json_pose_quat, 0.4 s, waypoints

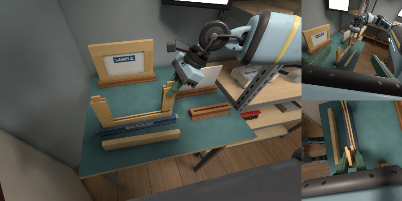R 498 -149 184, 0 49 -87, 100 1 0, 18. L 347 302 393, 33 -91 -25, -94 -34 -1, 110. Base. Head -12 49. Camera 187 -16 514, 64 -13 -76, -21 -98 0
{"right": {"position": [0.498, -0.149, 0.184], "rotation": [0.180, -0.681, -0.686, -0.182], "gripper": 0.018}, "left": {"position": [0.347, 0.302, 0.393], "rotation": [0.350, 0.645, -0.458, 0.501], "gripper": 0.110}, "base": [0.000, 0.000, 0.000], "head": [-0.208, 0.860]}

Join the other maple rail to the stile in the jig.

{"right": {"position": [0.498, -0.153, 0.177], "gripper": 0.000}}
